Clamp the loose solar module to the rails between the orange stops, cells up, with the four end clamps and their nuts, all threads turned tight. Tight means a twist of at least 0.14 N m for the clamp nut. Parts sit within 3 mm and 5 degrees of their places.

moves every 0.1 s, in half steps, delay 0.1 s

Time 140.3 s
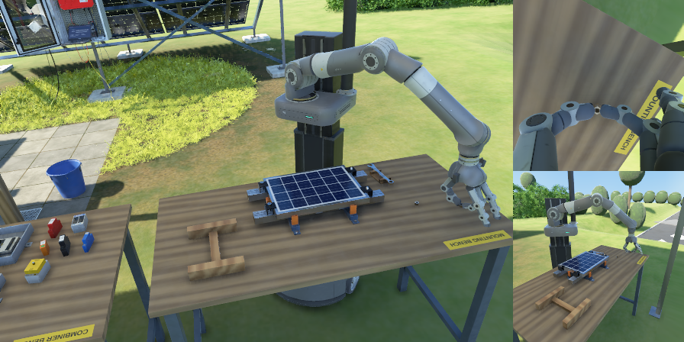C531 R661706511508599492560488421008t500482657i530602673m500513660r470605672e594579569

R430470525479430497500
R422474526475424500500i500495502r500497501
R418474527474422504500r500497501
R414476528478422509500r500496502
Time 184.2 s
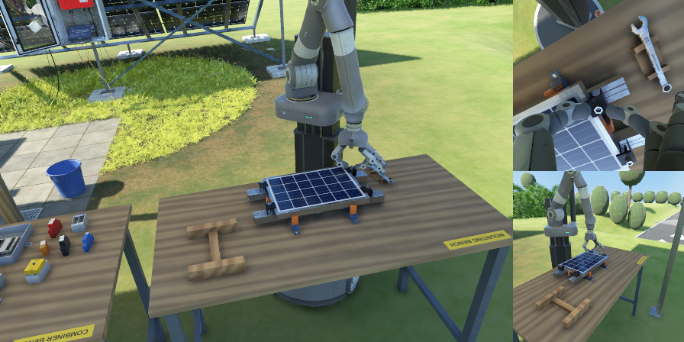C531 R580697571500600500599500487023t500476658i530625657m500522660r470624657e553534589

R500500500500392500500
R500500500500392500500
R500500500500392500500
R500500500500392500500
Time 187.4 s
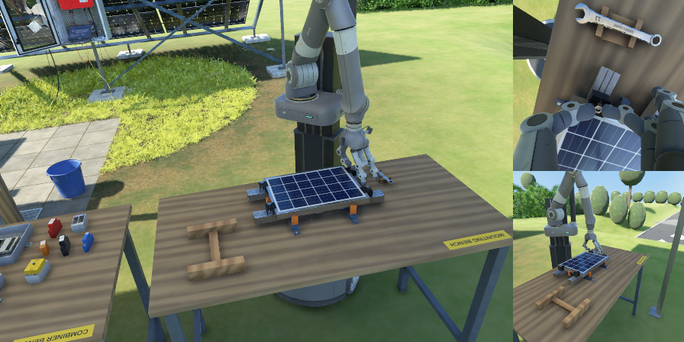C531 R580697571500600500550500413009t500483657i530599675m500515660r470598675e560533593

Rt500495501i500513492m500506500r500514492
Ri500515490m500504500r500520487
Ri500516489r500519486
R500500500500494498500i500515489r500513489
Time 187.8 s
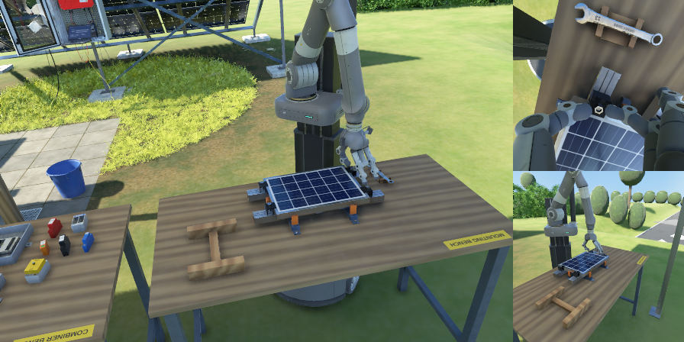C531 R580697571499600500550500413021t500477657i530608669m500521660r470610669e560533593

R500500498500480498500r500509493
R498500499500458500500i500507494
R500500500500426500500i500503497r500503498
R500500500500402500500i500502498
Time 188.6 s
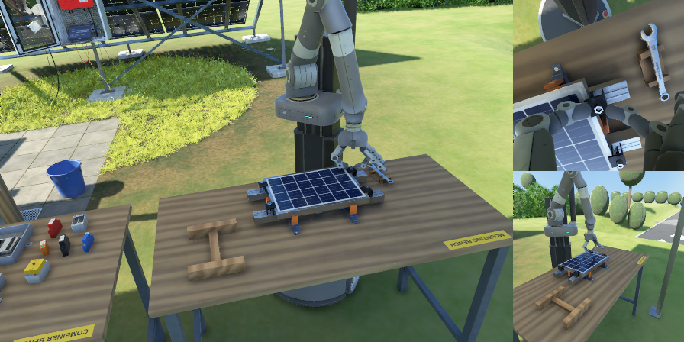C531 R580697571500600500600500491022t500476658i530624657m500522660r470625657e552534589

R498500500500392500500
R500500500500392500500e474506487
R500500500500392500500
R500500500500392500500t500505500m500495500
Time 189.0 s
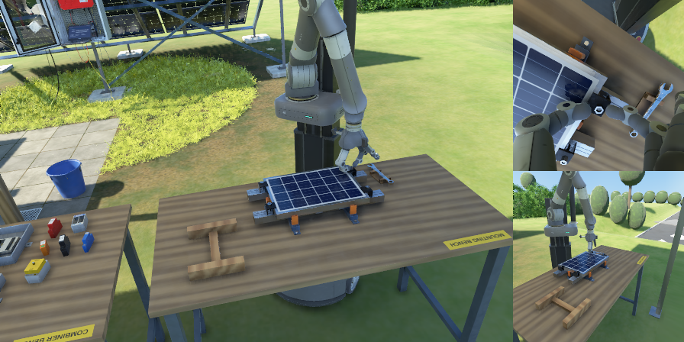C531 R580697571500600500566500575022t500476658i530625657m500522660r470625657e544536584

R498500500500394500500
R500500500500396500500
R502500500500398500500t500504500m500495500
R500498500498400500500m500495500
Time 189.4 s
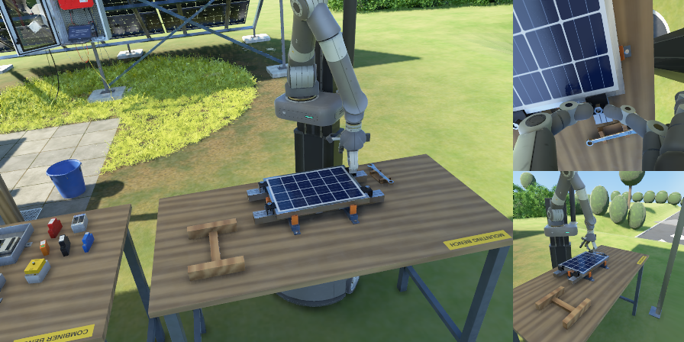C531 R580697571500600500500500600014t500480658i530625657m500517660r470625657e539538581

R498500500500414500500t500503500m500500501
R500500500500438500500t500499500m500499500
R500500500500480500500t500501499i500498502m500497498r500499501
R500500500500524500500t500502498i500494505m500493496r500495504
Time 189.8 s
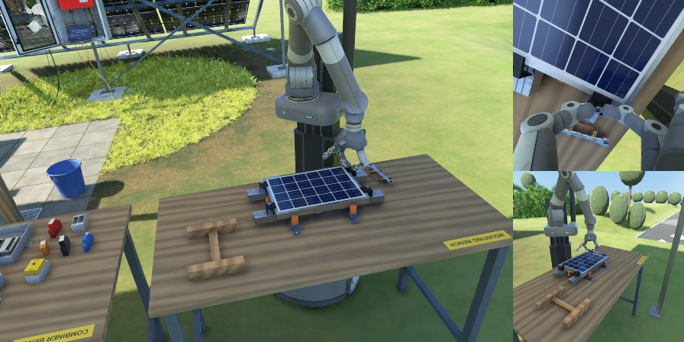C531 R580697571500600500440500580010t500482658i530625657m500516661r470625657e535540579

R500500500500564500500t500503498i500493506m500492496r500491508
R500500500500592500500t500503498i500492506
R502500500500602500500t500504498i500492506m500493497r500492506
R500500500500604500500i500492506r500492506
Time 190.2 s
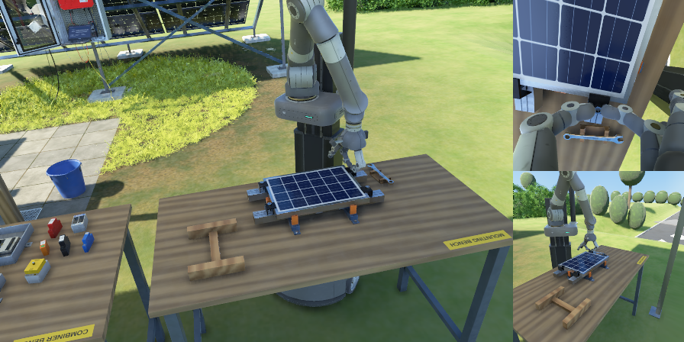C531 R580697572500600500478500598008t500482657i530618662m500514659r470618663e537539581

R500500498500606500500i500492505r500492506
R500500498500608500500i500492505r500492505
R500500498500608500500i500492505r500495503
R500500498500608500500i500492505r500498501
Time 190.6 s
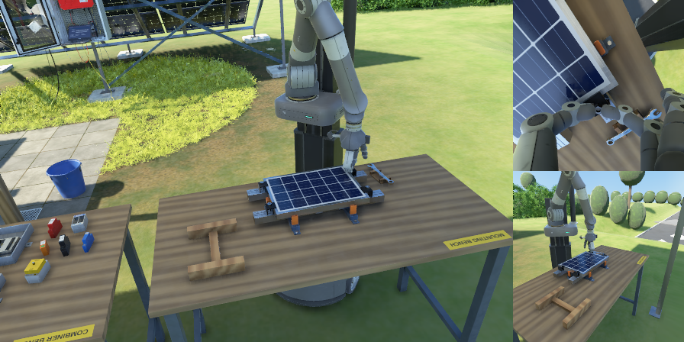C531 R580697572500600500555500583007t500483657i530608669m500514660r470609670e544537584

R500500498500610500500i500492505r500497502
R498500500502610500500i500492504r500496502
R498500500502608500500
R498502499500608500500t500503499m500492496
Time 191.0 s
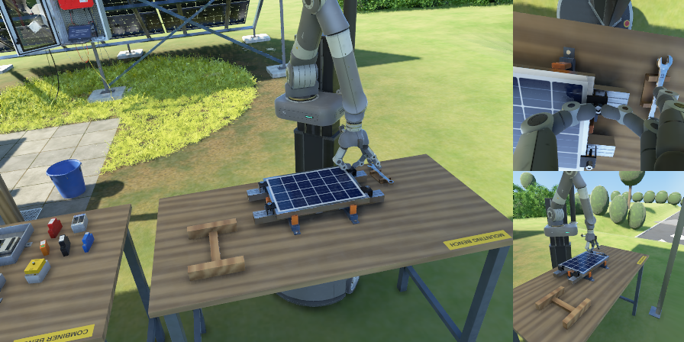C531 R580697571500600500599500515007t500484657i530600674m500514660r470604672e550535587

R498502500500610500500i500497501r500497501
R498500500500608500500m500493497
R498502500500592500500t500501500i500499500m500497499r500499500
R498502500500574500500t500499500i500502499m500501500r500502499
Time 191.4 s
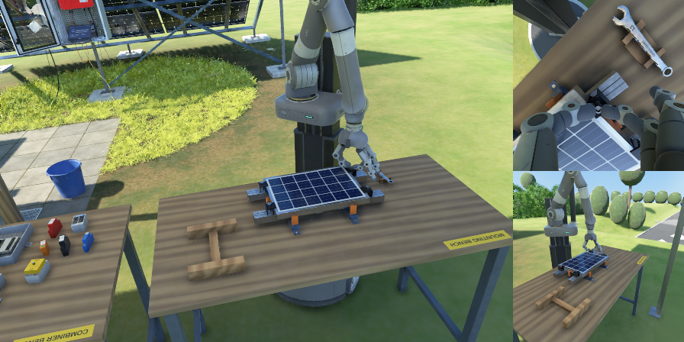C531 R580697571500600500577500437007t500484657i530595676m500514660r470600674e557534591

R498500500500544500500t500498500m500502500
Rt500496500m500503500
Rt500495500m500504500
Rt500494501i500512494m500506500r500510494
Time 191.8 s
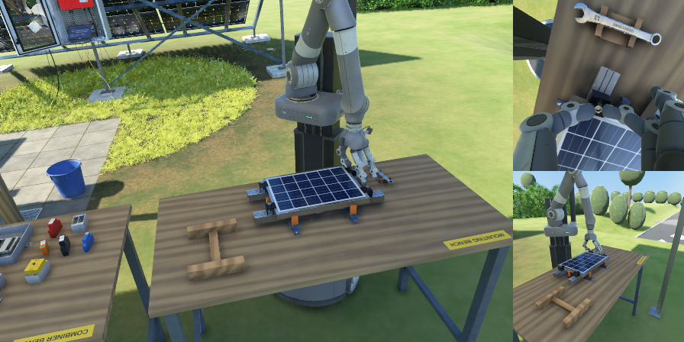C531 R580697571500600500550500413011t500482657i530596675m500516660r470602673e559533593

Rt500496501i500520489r500515490
R500500500500500500500i500520488m500503500r500516489
R500500500502494500500i500515489r500514490
R500502502502480500500r500510492
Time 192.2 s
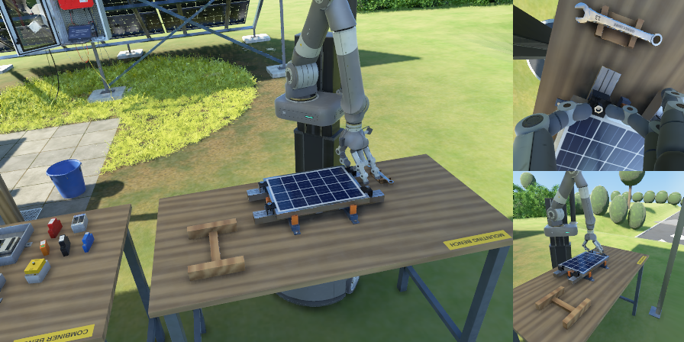C531 R580697571500600500550500414021t500477657i530614666m500521660r470614665e559533593

R500502500500456500500i500509493
R500500500500424500500i500507493r500502498
R500498500500400500500i500507493r500504496
R500500500500392498500i500503497r500503497
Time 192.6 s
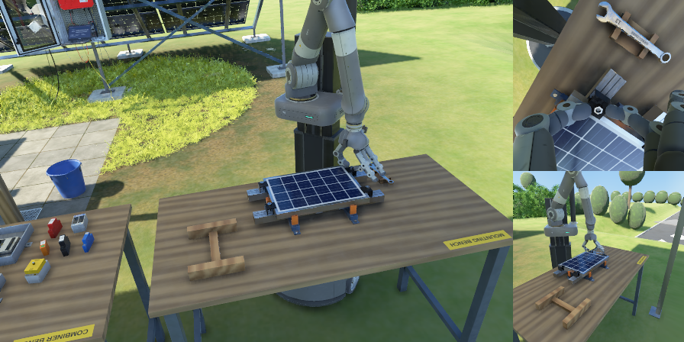C531 R580697571500600500577500436022t500476658i530621660m500522660r470621661e557534591

R500500500500392500500r500505496
R500500500500392500500
R500500500500392500500
R498500500500392500500r500501499
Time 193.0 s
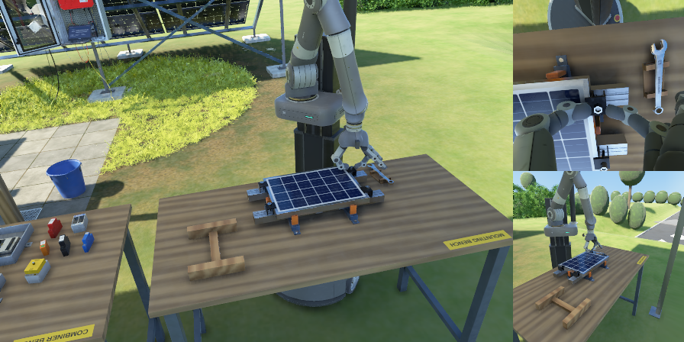C531 R580697571500600500599500514022t500476658i530625657m500522660r470624658e550535587

R500500500500392500500
R500500500500392498500
R500500500500394498500t500505500m500495500
R500500500500396500500
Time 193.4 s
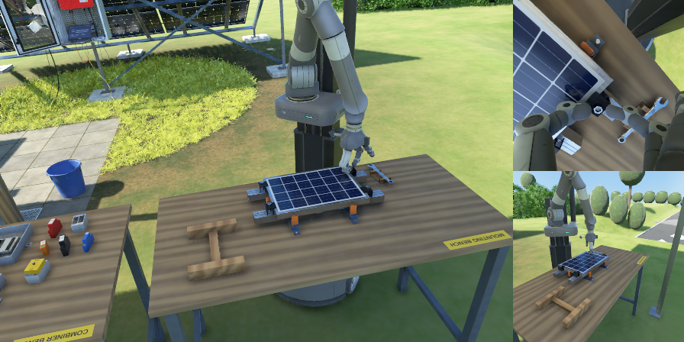C531 R580697571500600500556500583022t500476658i530625657m500522660r470625657e543537583

R500500500500396500500m500495500
R500500500500396500500t500504500m500495500
R498500500500402500500m500495500
R500500500500416500500t500498500m500499499
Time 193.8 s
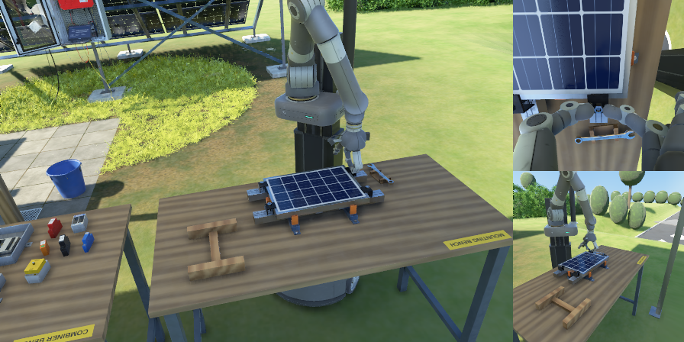C531 R580697572500600501470499595011t500481658i530625657m500516661r470625657e535540579

R500500500500440500500t500500499i500498502m500497498r500498502
R500500500500484500500t500501498i500495505m500495496r500494505
R500500500500528500500t500503498i500493506m500493496r500493506e521490510
R500500500500568500500i500492506r500492506e542480523
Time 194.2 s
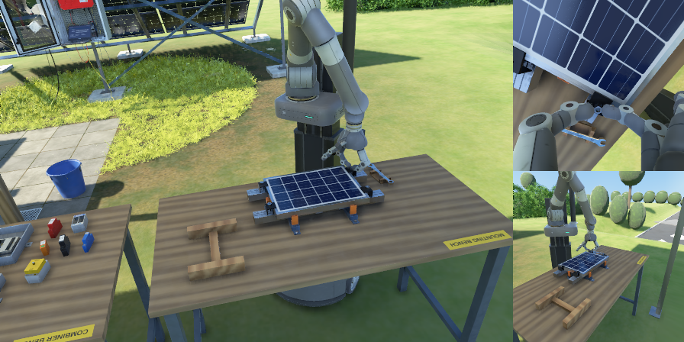C531 R580697572500600501444499583010t500481657i530622659m500514659r470622660e535540579

R502500500500594500500t500504499i500492506m500493498r500492506
R502498500500604500500i500492506r500492506
R500500498500608500500i500492505r500492505
R500500498500610500500t500504499i500492505m500493497r500492505
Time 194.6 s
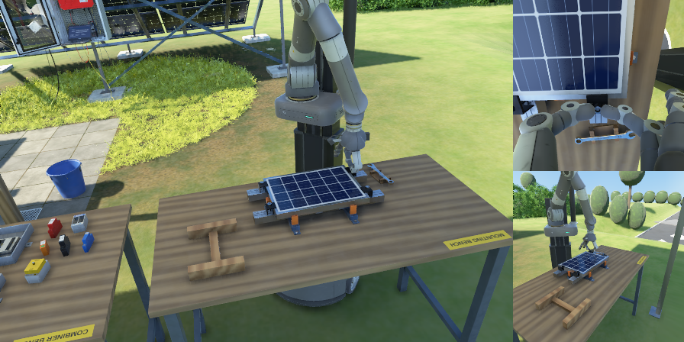C531 R580697572501600500511499599008t500483657i530613666m500514660r470612667e543537583

R500500500500610502500i500492505m500492496r500492505
R500500500500608502500i500492505r500492505
R500502500500608500500i500492505r500492505
R500502500500610500500i500493504r500494503
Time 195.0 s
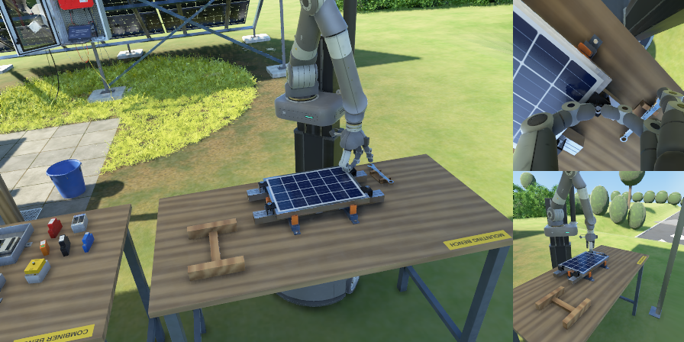C531 R580697571500600500581500559007t500483657i530603672m500514660r470603673e550535587

R498500500502608500500
R498502500502608500500
R498502500500608500500r500497501
R498500500500608502500
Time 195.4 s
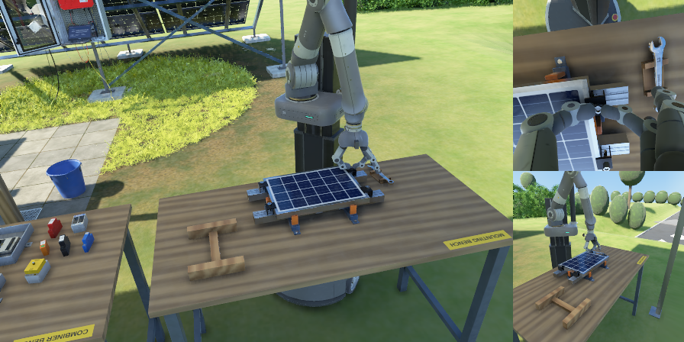C531 R580697571500600500598500479007t500483657i530598675m500514660r470598675e556534591

R498502500500606500500t500502499i500499500m500494497
R498502500500590500500t500501499m500498499r500501500
R499500502500566500500t500499500i500501500m500501500r500502499
R499500502500536500500t500498500i500501500m500502500
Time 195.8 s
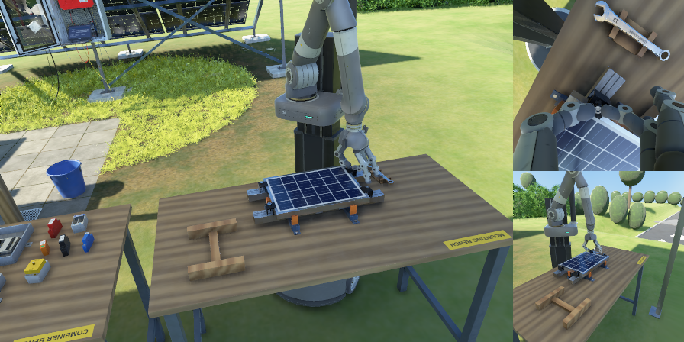C531 R580697571500600500563500422008t500483657i530597676m500514660r470596676e560534593

Rt500496500m500503500
Rt500495500m500504499
Rt500495500i500513492m500506500r500513493
Ri500515491r500519489
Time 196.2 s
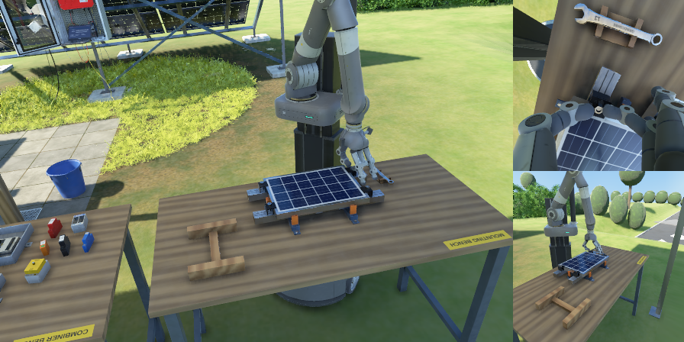C531 R580697571500600500550500413014t500480657i530598675m500517660r470598675e561533594

Rt500498501i500516490r500519488
R500500500500498500500i500514490r500514489
R500500498500484500500i500511491r500510492
R501500498500464500500i500509492r500507494
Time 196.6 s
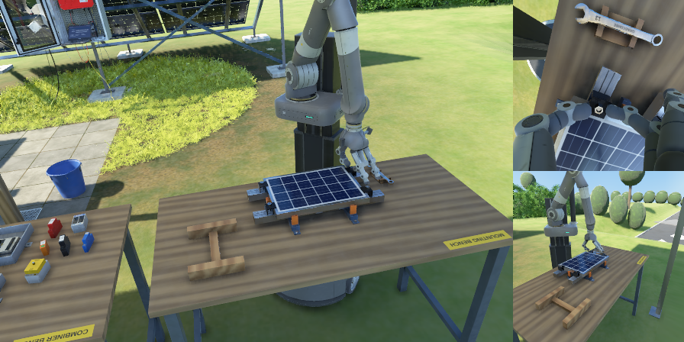C531 R580697572500600500550500414022t500477658i530615665m500522660r470617663e561533593

R500500498500432500500i500506495
R500500500500404500500r500501499
R500500500500394500500r500504497
R500500500500392500500
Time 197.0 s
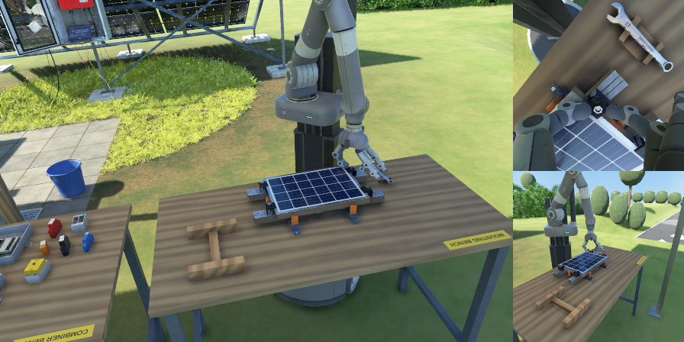C531 R580697571500600500590500457022t500476658i530625657m500522660r470621660e557534590

R500500500500392500500r500503497
R498500500500392500500
R498500500500392500500
R500500500500392500500
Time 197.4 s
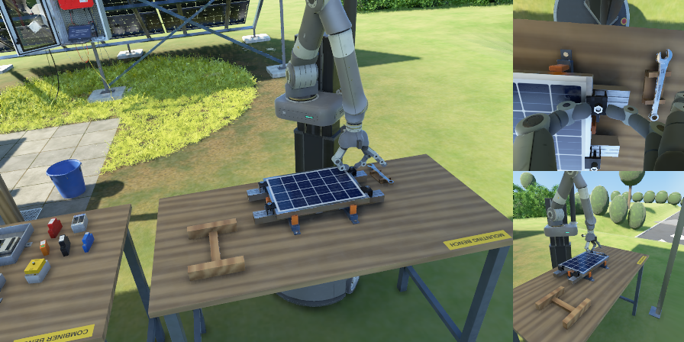C531 R580697571500600500596500528022t500476658i530625657m500522660r470625656e552535588

R500500500500392500500e474508484
R500500500500392500500t500504500m500496500
R500500500500394500500t500505500m500495500
R500500500500394500500
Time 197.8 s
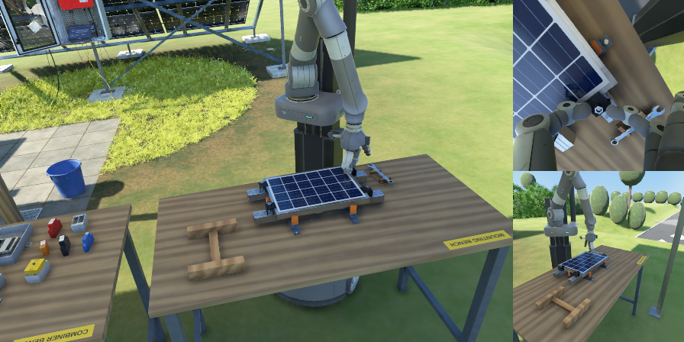C531 R580697571500600500543500590022t500477658i530625657m500522660r470625656e545536584

R500500500500394500500t500504500m500495500
R500500500500398500500t500503500m500495500
R500500500500412500500t500503500m500499500
R500500500500432500500t500504500m500501500
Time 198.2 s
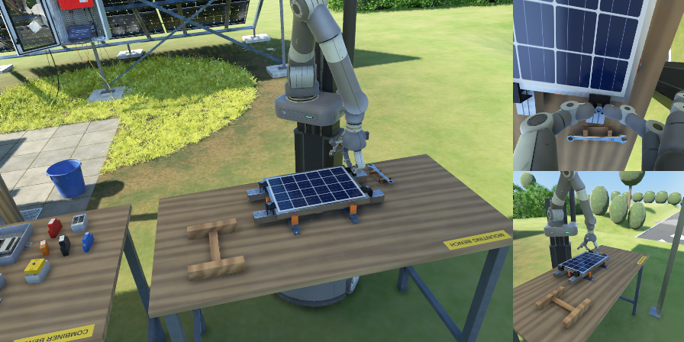C531 R580697571500600500465500594012t500481658i530625657m500517660r470625656e539539580

R500500500500474500500t500500498m500497498r500499501
R500500500500520500500t500501498i500497503m500493497r500494505
R500500500500562500500t500501497i500492507m500492496r500493506
R500498500500590500500t500503498i500491508m500492496r500493506
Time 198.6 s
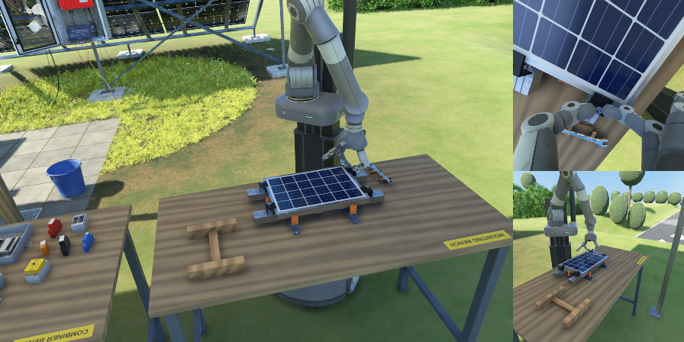C531 R580697571500600500445500584010t500483658i530624657m500516660r470624657e537540579

R502498500500602500500i500491507r500492506
R502500500500608500500t500503499i500491507m500492497r500492506
R501500498500610500500i500492505r500492506
R501500498500610500500t500503499i500493505r500492505e535490518
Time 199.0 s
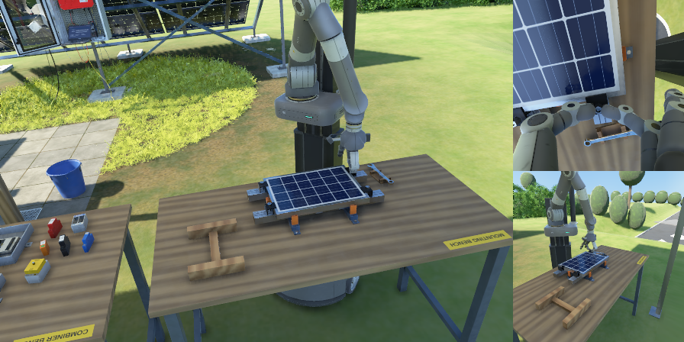C531 R580697571500600500527500596008t500483657i530613667m500515660r470613666e544537583

R501500498500610500500r500492505
R500500498500610500500i500494503r500492505
R500500498500610500500i500498501r500492505
R500500498502610500500i500499501r500492504
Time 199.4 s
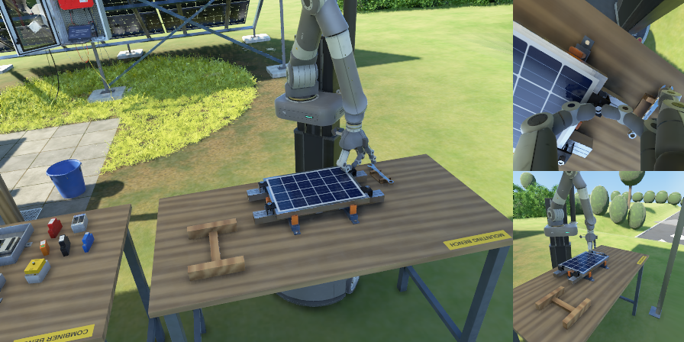C531 R580697571500600500584500554008t500483657i530607671m500514660r470605671e550535587

R500500498502608500500i500496502m500492496r500495502
R500502498500608500500i500497502r500497501
R500502500500610502500i500499500r500496501
R500500500500608500500i500499500m500494496r500497501
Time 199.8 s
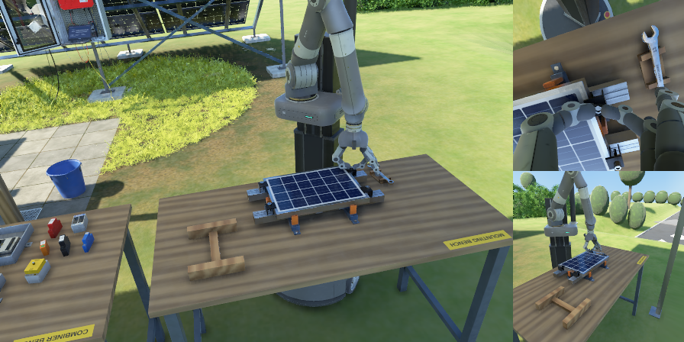C531 R580697571500600500593500463007t500483657i530602674m500514660r470598675e557534591

R500500498500592500500t500501500i500499500m500497499r500499500
R500500500500574500500t500499500i500500501m500501500r500503499
R500500500500544500500t500498500m500502500
Rt500497500m500503500
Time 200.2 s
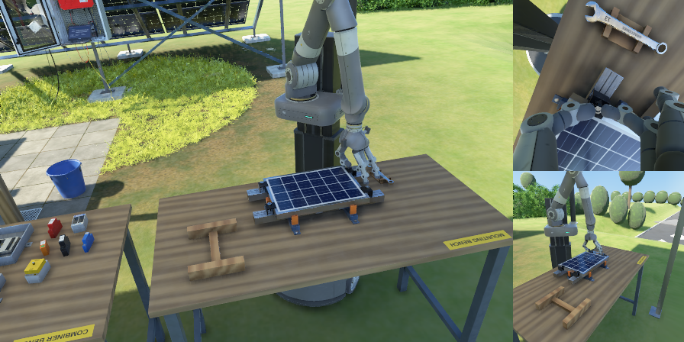C531 R580697571500600500552500414009t500482657i530603673m500515660r470597675e561534593

Rt500496500m500504500
Rt500494501i500507495m500506500r500511494
R500500500500500500500i500508495r500518489
Rt500497501i500515489r500519488
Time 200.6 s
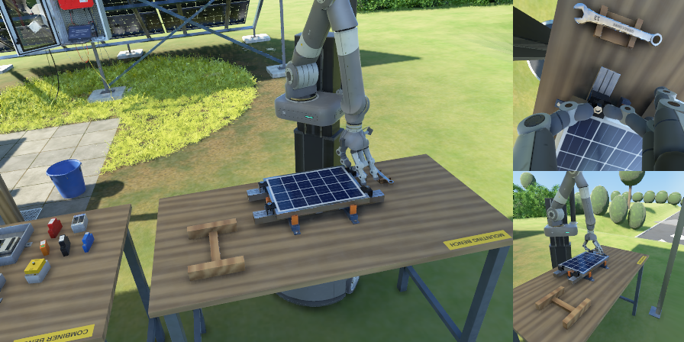C531 R580697571500600500550500413018t500478657i530605672m500520660r470603672e561534593

R498500500500498500500t500499500i500511492r500515489
R499500502500486500500r500510492
R499500502500470500500i500506495r500507494
R500500502500442500500
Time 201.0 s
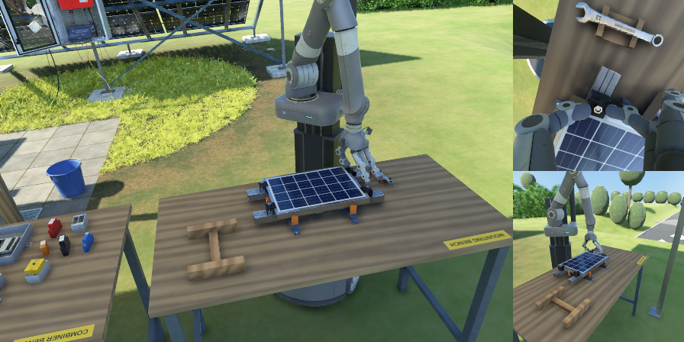C531 R580697571500600500553500415022t500476658i530615666m500522660r470620661e561534593

R500500500500416500500i500505496
R498500500500404500500i500505496
R498500500500402500500i500505496r500501499
R500500500500402500500i500505496
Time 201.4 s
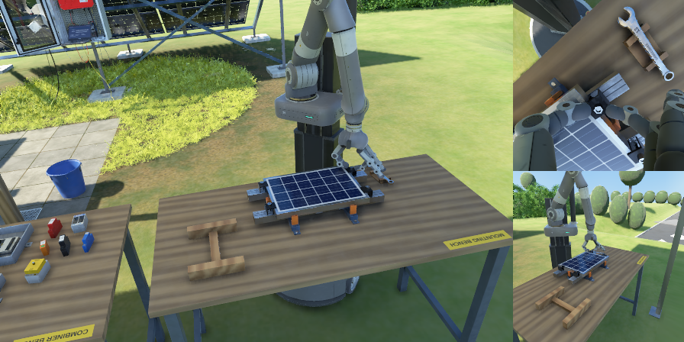C531 R580697571500600500591500458022t500476658i530618663m500522660r470624657e557534591

R500500500500404500500t500502500i500505495m500497500
R500500500500404500500t500505500m500495500
R500500500500402500500m500495500
R500500500500402500500t500504500m500495500
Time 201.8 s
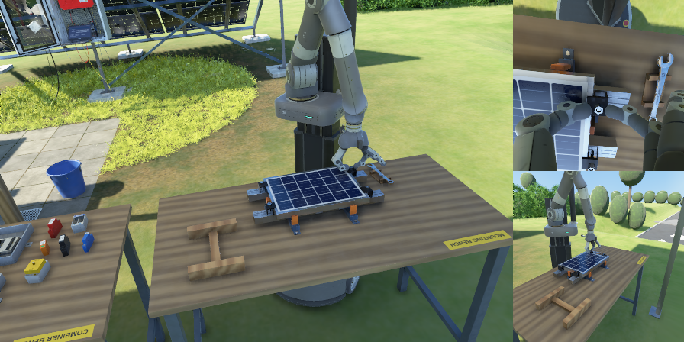C531 R580697571500600500595500532019t500477658i530621660m500520660r470624657e551535587

R500500500500404500500t500503500m500495500
R500500500500414500500t500503500m500495500
R498500500500430500500t500503500m500500499
R498500499500462500500t500500499m500497498
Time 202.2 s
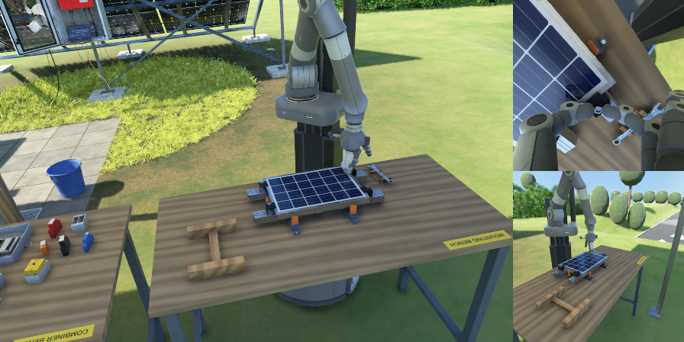C531 R580697571500600500544500590010t500482658i530620661m500515661r470625657e544537583

R500500498500494500500t500506496i500502498m500487492r500496504
R500500500500512500500t500511492i500498501m500477486r500494505
R500500500500520500500t500514492i500495504m500475484r500493506
R500500498500536500500i500494505r500492506
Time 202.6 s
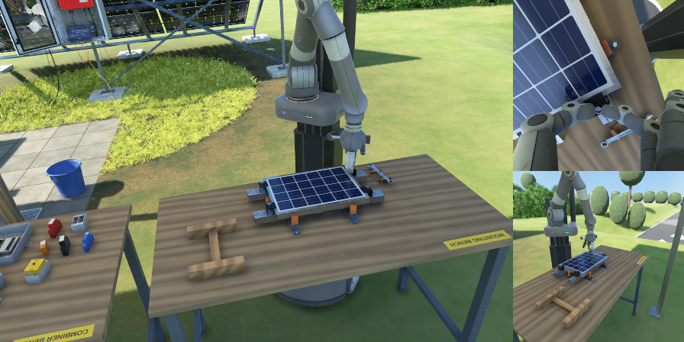C531 R580697572500600500538500593007t500483656i530618663m500513659r470622659e544537583

R500500498500554500500t500514493i500496503m500475485r500492506
R500500498500564500500i500497502r500492506
R500500498500566500500t500513492i500497502m500475484r500492505
R500500498500564500500r500492505
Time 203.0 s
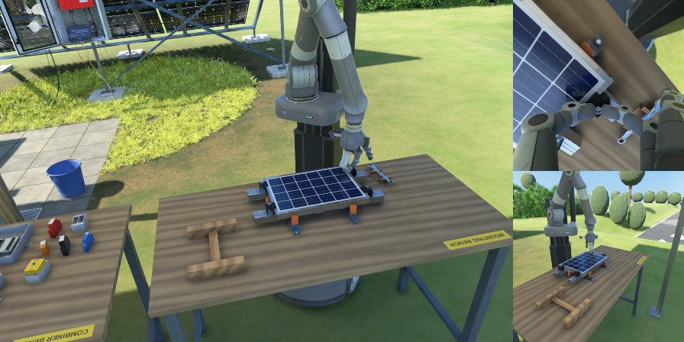C531 R580697572500600500568500573006t500484657i530610669m500513660r470613666e547536585

R500500498500564500500i500497502r500492505e524494513
R500500498500564500500r500492505
R500500498500564500500r500492505
R498502499500566500500r500493504
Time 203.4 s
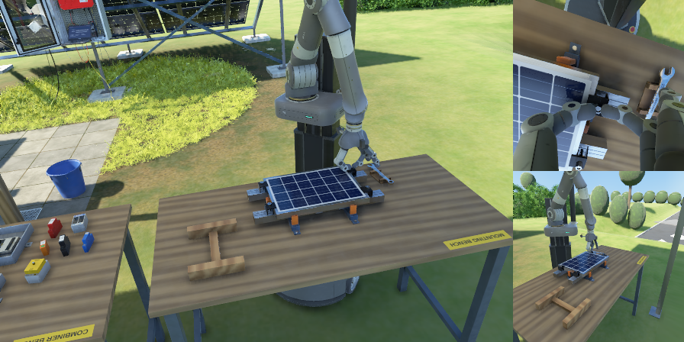C531 R580697571500600500594500534006t500484657i530607671m500514660r470604672e552535587

R498502500500564500500t500512493m500478486r500496502
R498502500500548500500t500505497m500490495r500501499
R498502499500528500500t500499500m500499500r500504498
R498502499500512500500t500498500m500501500
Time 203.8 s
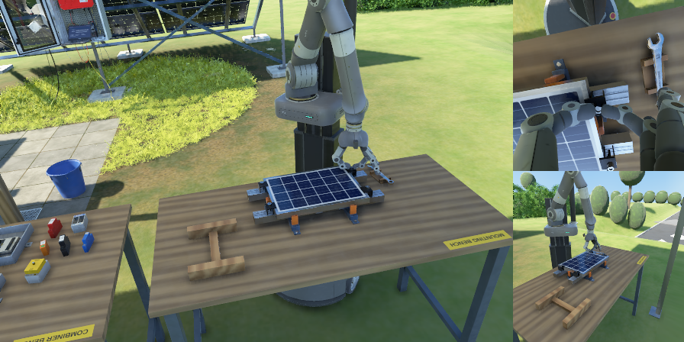C531 R580697572500600500600500491007t500483657i530607671m500514661r470598675e555534589

Rt500497500m500503500
Rt500496500m500503499
Rt500491501i500508495m500507499r500509494
Rt500494501i500513491m500507499r500514491
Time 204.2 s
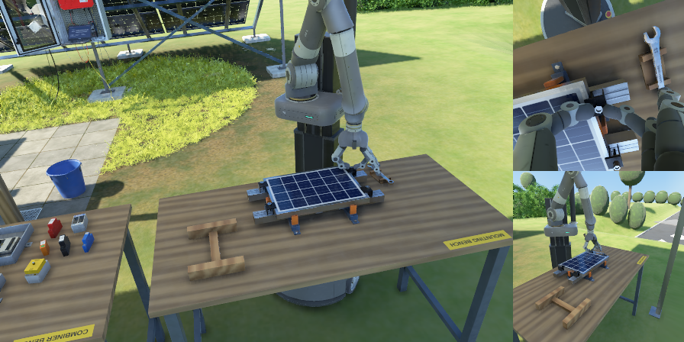C531 R580697571500600500599500485014t500480657i530607671m500518660r470602673e555534590

Ri500513490r500516490
Ri500509493m500502500r500514489
R500488500t500491501i500505496m500508500r500509492
R502472500t500486504i500505496m500516508
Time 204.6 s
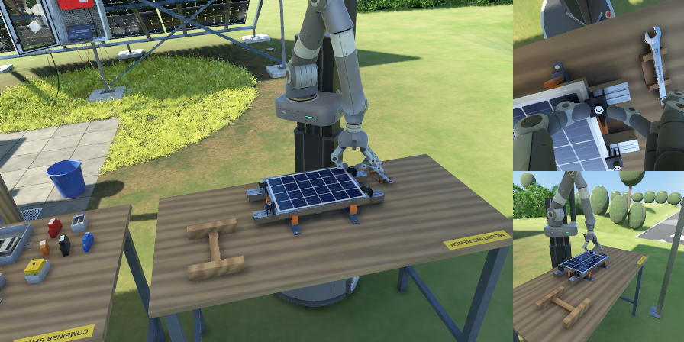C531 R580697571500600500599500485025t500475658i530618663m500524660r470619662e555534589

R504452493498500499500t500482513i500505496m500522518r500506495
R512436481495500497500t500477517i500504496m500517515
R523428460495500497500m500512510
R533424441493500496500i500503497m500506503
